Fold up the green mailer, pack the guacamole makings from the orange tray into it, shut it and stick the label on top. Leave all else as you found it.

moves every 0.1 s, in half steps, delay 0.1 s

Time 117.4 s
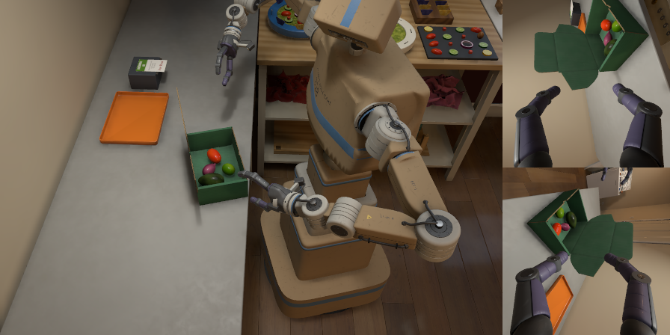C549 R477744561475541412477409464057t500463646i500537647e529714664 L497752452421533552532594488085t500551646i500450647e599719390

R443420402505524507500e405430425 L392464518494438516500e344474509
R445420402505524507500e414420411 L402466519494444516500e335472528
R445420400505524507500e424416396 L438476514497462512500
R445420400503524506500e437418385 L479488506
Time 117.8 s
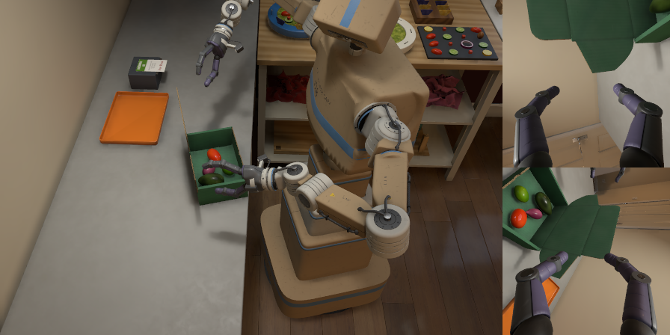C549 R463727538458544420474410465057t500463646i500537647e511698646 L474746455404525514525597496085t500551646i500449647e571715394

R447418399505524507500
R447424401505522507500
R446456396504518504500
R449492401502512504500
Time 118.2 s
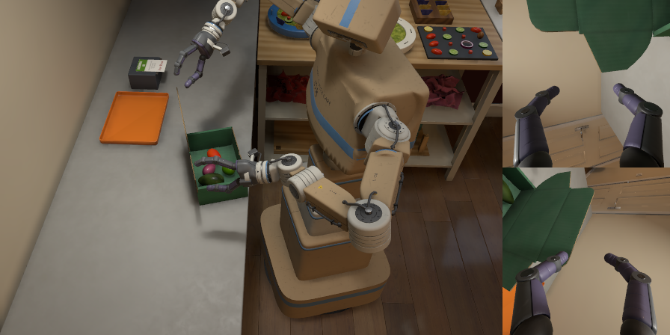C549 R451714517446545429472411465057t500463646i500537647e503684621 L474745454404524512524597497085t500551646i500449647e570715394

R488520441498506504500
R533532489495502506500e494510497 L502496504
R563534518491502509500
R568538523489500509500
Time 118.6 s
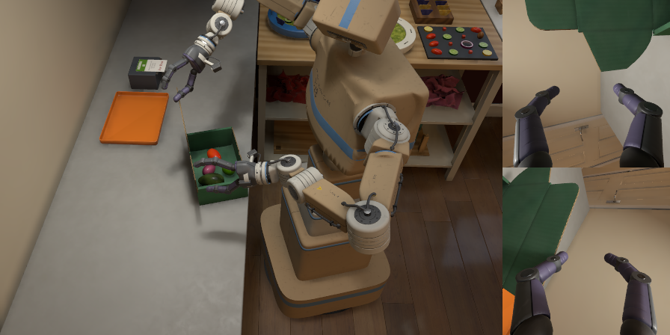C549 R452718510443542429474409468053t500467645i500537647e501685616 L474745454404524512524597497085t500551646i500449647e570715394

R555554515489500509500t500493502
R539570512489500509500t500486503
R518588504489498509500t500477505e474582518
R498590500489498507500t500471505
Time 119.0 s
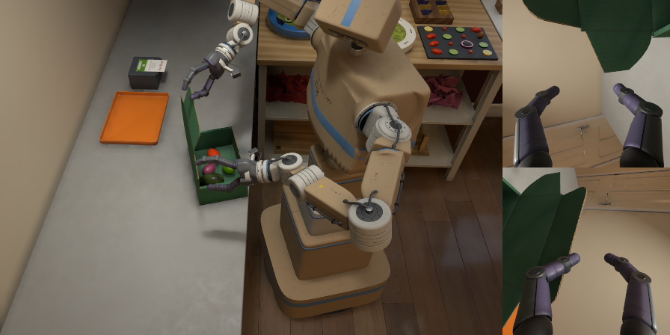C549 R463727514440531427481405476042t500477643i500537647e498696621 L474745455404524512524597497085t500551646i500449647e570715394

R494552501491500505500t500479502
R505516511t500481499i500505500
R536486546t500474497i500515500
R558470588t500477496i500514500
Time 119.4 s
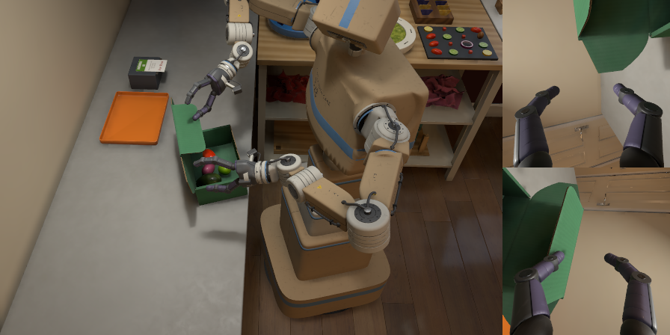C549 R463736515439526425483403480070t500452646i500539647e497703626 L474745454404524512524597497085t500551646i500449647e570715394

R535484614t500482497
R499506620502502500500t500492498e569536621
R462528619502508500500t500497500i500501500e572552607
R441538611500518502500t500503501
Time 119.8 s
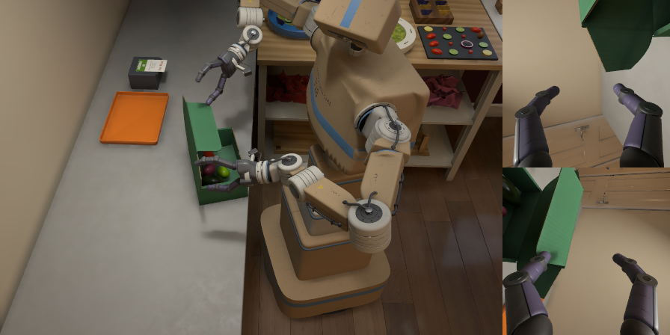C549 R466735540437526427483403480101t500433644i500551647e511708649 L474745455404524512524597497085t500551646i500449647e570715394

R429546594498536502500t500512502
R426548575498548502500t500513502
R450534543500536502500t500510501
R476514520500518502500
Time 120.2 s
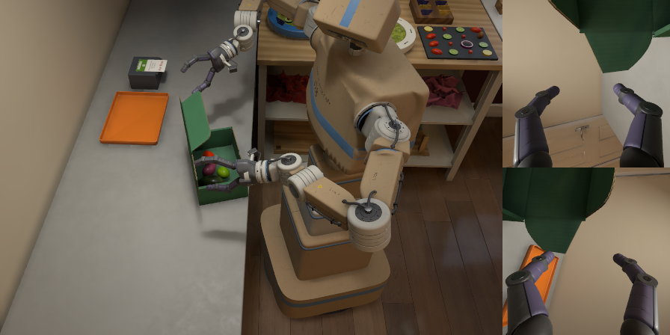C549 R452744556421525444480403486089t500445646i500551647e514717654 L474745455404524512524597497085t500551646i500449647e570715394

R495500506
R502498502500502500500
hold
hold
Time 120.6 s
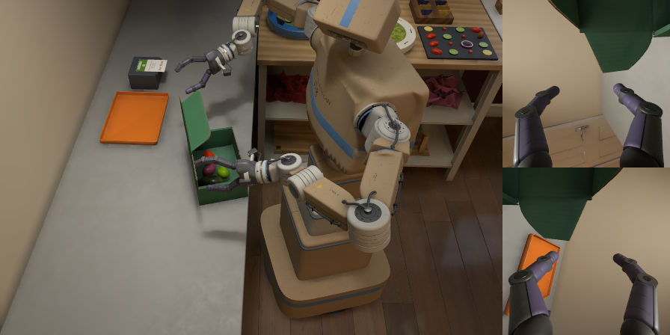C549 R450745558419525447479403487086t500448646i500551647e514717653 L474745455404524512524597497085t500551646i500449647e570715394

R480502482 L475504508
R459510466 L448510515
R446514459e457504450 L432514518
R455512464e462498452 L444512519
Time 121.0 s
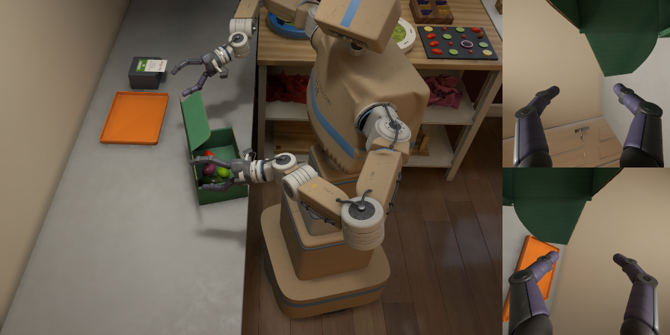C549 R445747553419525447479403487086t500448646i500551647e508718647 L467747456404524512524597497085t500551646i500449647e561715398

R495504471e477498468 L483504527
R534496477 L521498534502498500500
R560488480494502497500 L546488545506498501500
R569488472488500495500 L551488557512500499500
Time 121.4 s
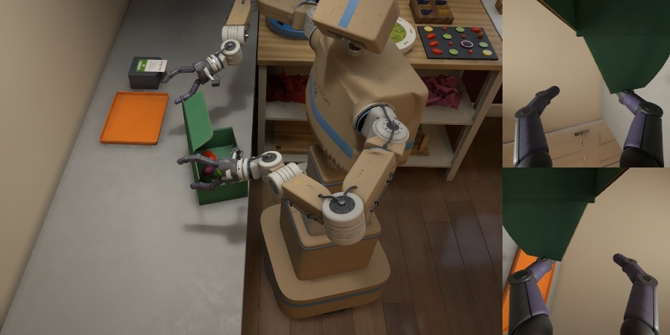C549 R446748547419525448479403487087t500447646i500551647e505717643 L466748462404524512524597497086t500552646i500449647e557715400

R560490466488500495500t500502501 L539490558512502499500
R546490462492496495500 L525490555510504499500e468484523
R531490471 L516492540
R515492487t500502500 L508492517
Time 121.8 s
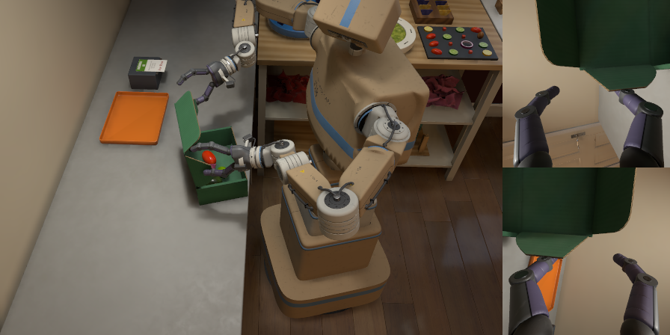C549 R456746541420525445476403491087t500448646i500551647e502716639 L471747472404525515525597502086t500552646i500449647e552713404

R508496497498500500500 L505494507
hold
Lt500498500
hold
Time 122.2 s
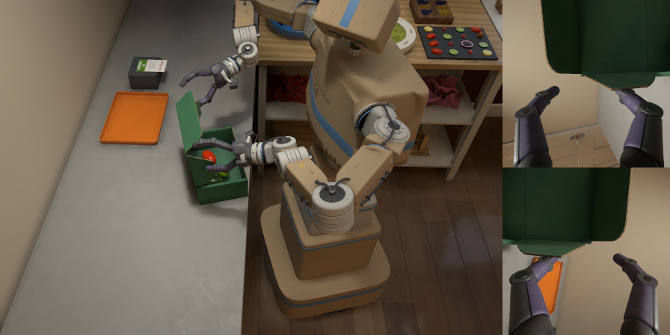C549 R456746540420525445476403491086t500448646i500551647e502716639 L472746473404525515525597502087t500553646i500449647e551712404

hold
R499496488513486491500e497440486 L495498512491516487500e497444512
R496498480530472483500e500404478 L488500517481528472500
R490502481540468478500e502410474 L483502510474530461500
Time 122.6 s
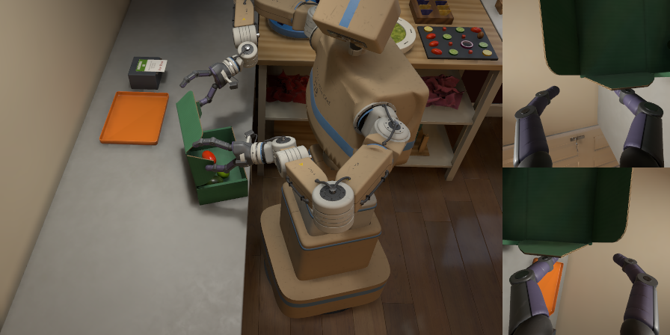C549 R456746538428534440473406479085t500449646i500551647e502706637 L470746476409534523533594493086t500552646i500449647e551703406

R490506481542466476500e499432466 L483506512472532459500
R500516482521462486500 L492516517486538477500
R517534490486460501500 L510534519513542507500
R520538498467466511500 L519538512528534525500
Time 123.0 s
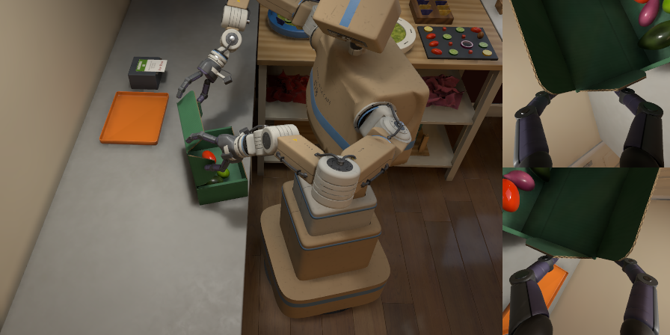C549 R455750534446551433471414458085t500449646i500551647e503705638 L468750478423551537544586474085t500551646i500449647e553702405

R516526504467476511500 L516526504526524525500
R512514501473480507500 L512516503520520518500
R510512499477482506500t500499500 L508514505517518516500
R518516502480476516500 L518516506510524523500
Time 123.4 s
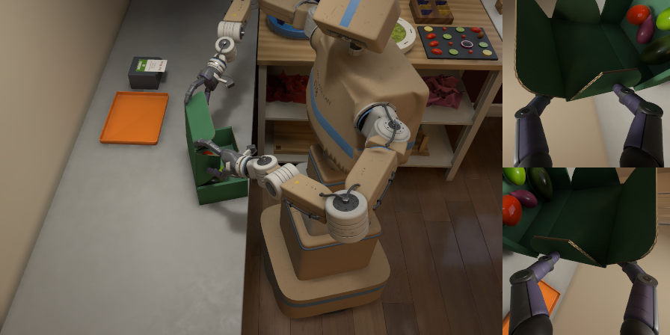C549 R459755534458533415483406472085t500450646i500551647e507718645 L471755480425533557527594482086t500551646i500448647e560717399

R531520507483464531500 L532520505503536536500
R541526512488460545500 L544526506494540546500
R545530514489464551500 L545530508487536551500t500498500i500506500e508540499
R543532512493466554500i500497500 L545532508483534553500t500494500i500512500e498528504
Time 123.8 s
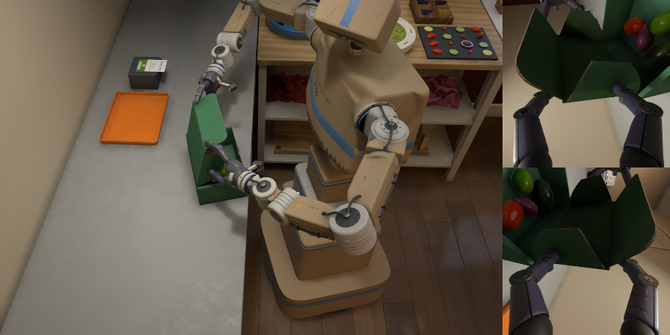C549 R466760536476514404517403482088t500448646i500553646e510727648 L479760482436514576493597476088t500551646i500446646e564726397

R541534512497464554500 L541534508479534550500t500492500i500515500e491524507
R537534510501464554500i500496500 L539536508475536548500e487516509
R535536507505464553500 L535536507472536545500t500495500i500510500
R528526505506474541500 L528528505477528534500t500498500i500506500
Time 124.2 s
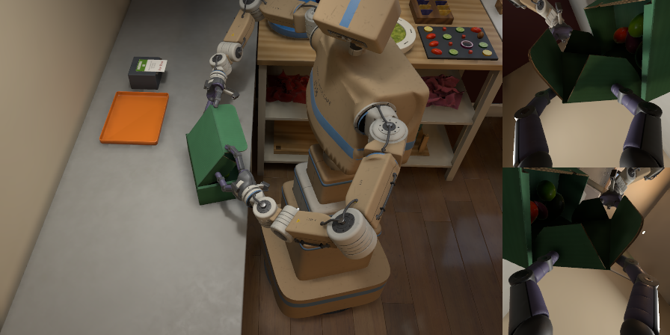C549 R473766538494509401551414489088t500447646i500551646e509730647 L486766483451509587459585468080t500547646i500450647e562728398

R516512502504486522500 L516514504488514517500t500500501i500503500
R508502499501494508500 L508504503495506506500t500501500i500502500
R504498498t500503500 Li500501500
Lt500501500i500500501
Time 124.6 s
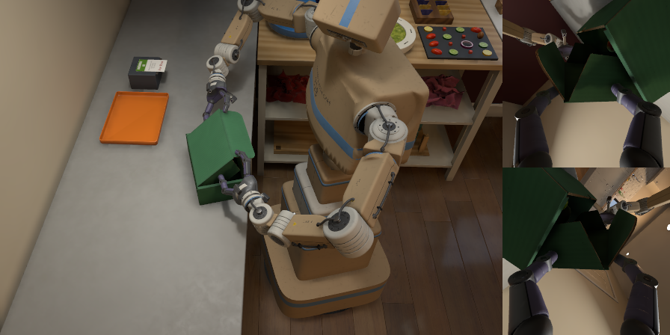C549 R476769539502511401563423492088t500446646i500550646e508729646 L489769484458512590446577465081t500548646i500451647e561728398

Rt500504500
Lt500501500i500499500
Ri500500501 Lt500501500
R497492512t500502501i500502501
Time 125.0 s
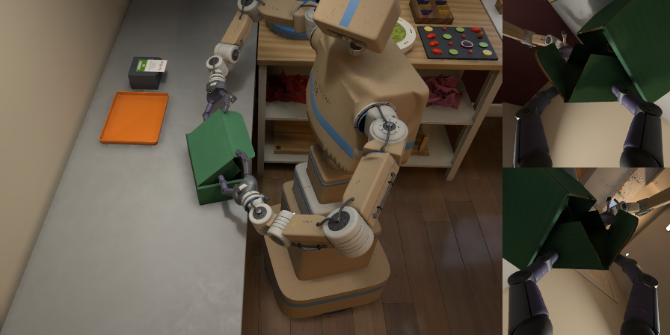C549 R476769539502512401563423492087t500447646i500551647e508729646 L489769484459512590446577465084t500549646i500449647e561728399

R487482531t500504501i500499501 Li500501500
R484476541501502490500t500513500i500501500e510480517
R490476539505504472500
R500474526509510449500i500502499
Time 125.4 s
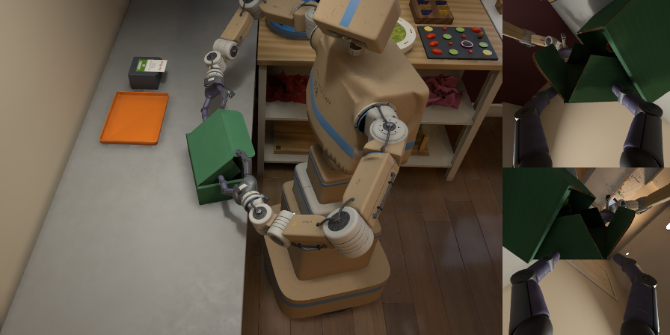C549 R473766545502513401556418490078t500458646i500552647e511726650 L489769484459512590446577465085t500550646i500448647e561728398

R509474513513514425500t500504500
R518476504515516411500t500503500
R518474502515516409500t500505499i500489500
R518474504517516409500t500516497i500471498e505476507
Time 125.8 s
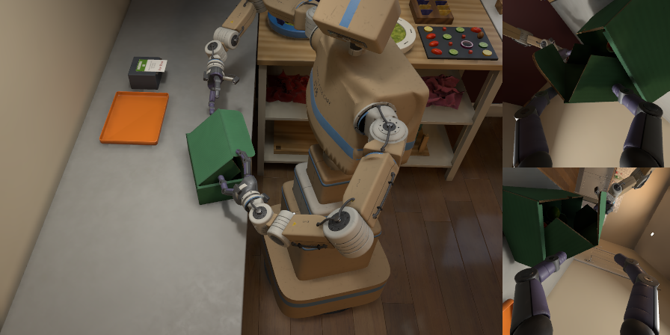C549 R476761547501522402499402478072t500463646i500551647e515722654 L489769484459512590446577465085t500550646i500448647e561728398

R518474504517516407500t500500501i500490500e498474500
R518476504517516405500t500502500i500492499
R516476504515516407500t500492502i500503501
R516474504515516407500t500495500
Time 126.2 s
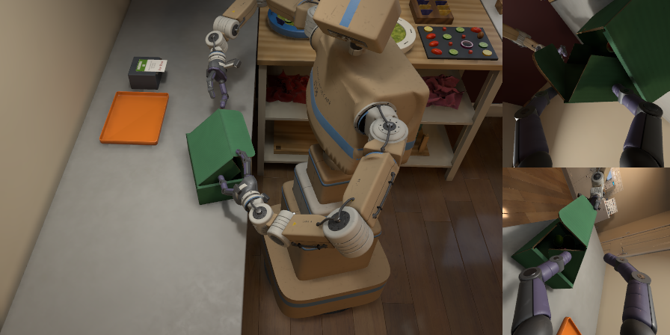C549 R479757548507530405444422472052t500467646i500536646e515718654 L489769484459512590446577465085t500550646i500448647e561728399

R516474504517516407500
R517478494516516413500
R518482478513514425500e478492482
R523490446511510449500
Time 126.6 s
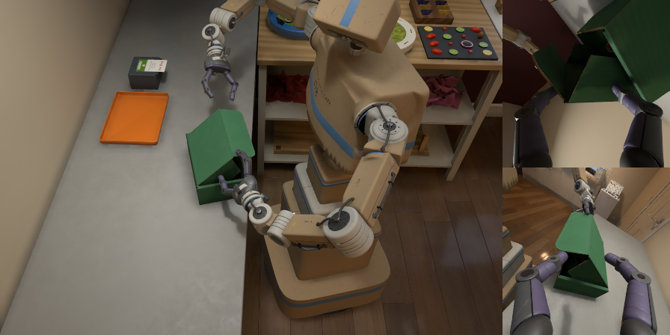C549 R482753546517533407405481476058t500462646i500537647e513717652 L489769484459512590446577465085t500550646i500448647e561728399

R527498410508504475500
R529504390507500491500 L503492488i500501500
R524510394505500494500e445502424 L503482466i500499500
R524514398503502494500e451508423 L501476452500498496500t500489500
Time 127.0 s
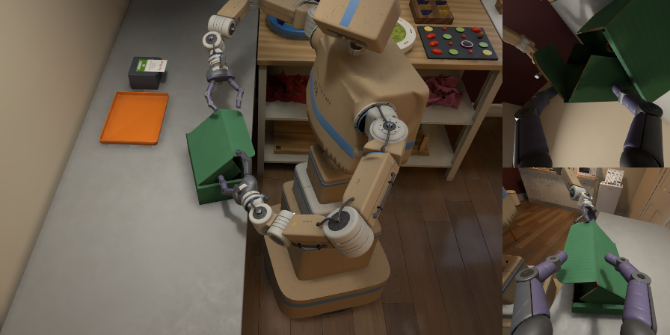C549 R487753529520536409403495476059t500462646i500537647e503717640 L489769482459512590446577466085t500550646i500448647e563727398

R521518406503502494500e459512424 L492476453499494488500i500518500
R516514433e470510439 L467480469497486466500t500489499i500521499
R509506469e487506471 L435484484496474437500t500493499i500520498
R504504496500500500500 L414490496494466417500t500499500i500502500
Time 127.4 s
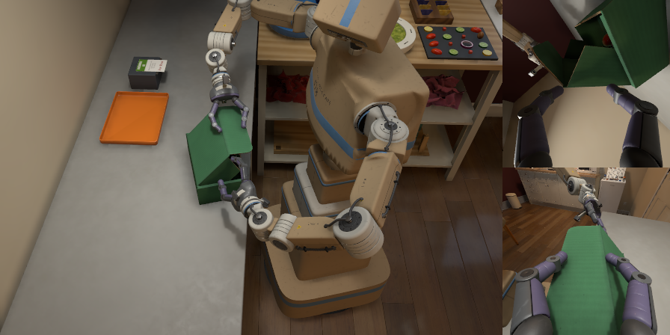C549 R490756512521537409403498477060t500462646i500538647e497718628 L484765473455520587463585462058t500538646i500464646e563721397

Ri500498499 L408490499492464411500
L406488499492464411500e405434567
Ri500498499 L408494497490464413500
Ri500498500 L409500523493470431500t500501500
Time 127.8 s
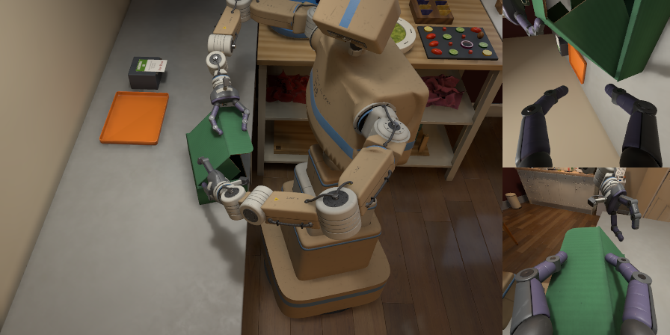C549 R490757512521537410403499476059t500462646i500538646e496718628 L462765472460556573538582457059t500538646i500463647e546708409

L415516564496480461500
Ri500498500 L425536595498492484500
L439554609
Ri500497500 L457566612
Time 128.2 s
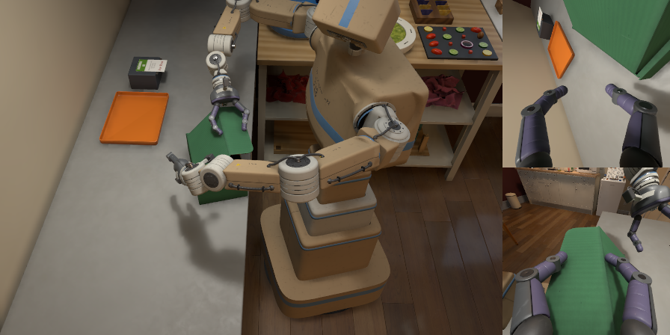C549 R490757512521537410403499476059t500462646i500538646e496718628 L447770485466564569556572460059t500539646i500463647e528712432

L473572610
L486558585
L495532548
L501510514
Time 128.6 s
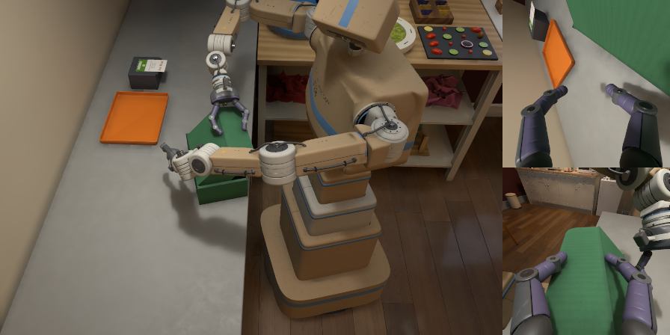C549 R490757512521537409403498476059t500462646i500537647e497718628 L441783505466565568556572459059t500539646i500463647e523722448

L506502501500498502500
L506500499
hold
Ri500497500
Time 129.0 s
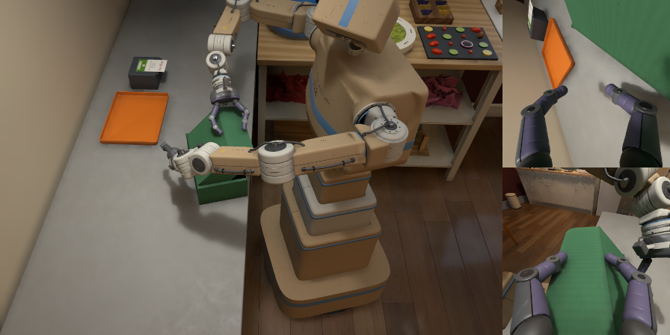C549 R490757512521537409403498477059t500462646i500537647e497718628 L441783505465564568556573460059t500539646i500463647e523722447

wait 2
L506498499
hold
L506496499
hold
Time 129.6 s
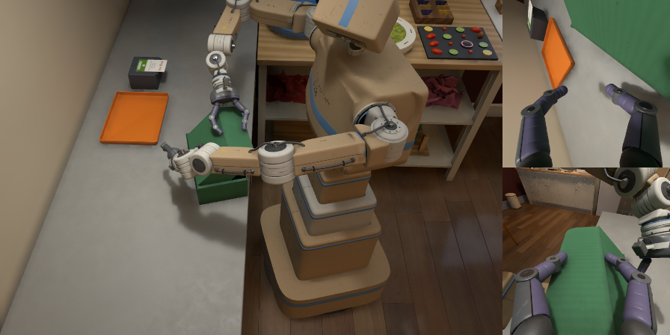C549 R490757512521537409403498476059t500462646i500537647e497718628 L441784505465564568556573460059t500539646i500463647e523722447

hold
R502502498502502502500 L512500503
R500506496 L517500510
R498510496504500504500i500497499 L519500512
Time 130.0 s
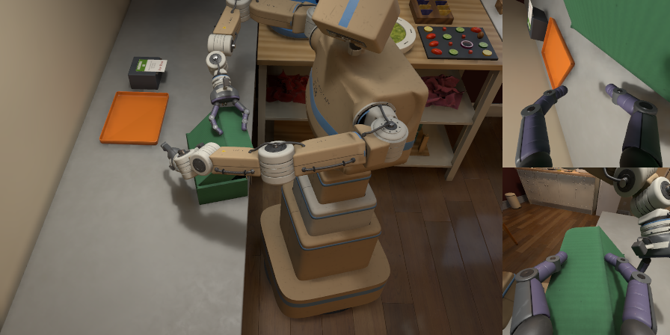C549 R490757512520537410403498477058t500462646i500536647e496718628 L442784506465564568556573460059t500539646i500463647e523722446

R498510496503500508500 L517500510500502500500
R498508496506502519500t500501501 L514500505
R498506496507502529500i500500501
R498510496508504539500i500501500
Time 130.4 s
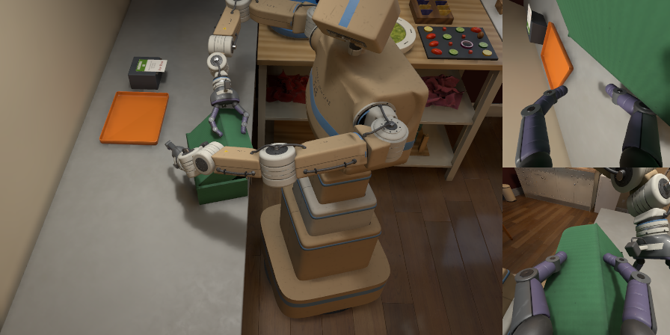C549 R489760512516542411403489478057t500461646i500534646e496716627 L444784508465564568555573459059t500539646i500463647e523722444

R496516496510504541500t500502500i500502501
R490522495512506537500i500502500
R485528493515506528500t500502499 L504498500
R479530492519508512500e489482463
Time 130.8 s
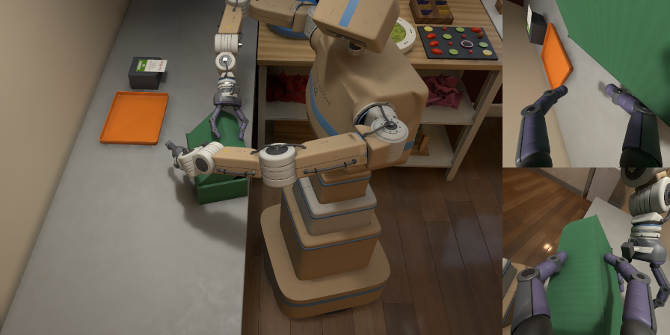C549 R487764511501551414409466479057t500462646i500536647e495714624 L444784508465564568555573459059t500538646i500463647e523722445

R477528492518508496500e489480463
R482518494513504493500e493490469 Le499496506
R492508497506502497500 Lt500500501
R498498500t500502500
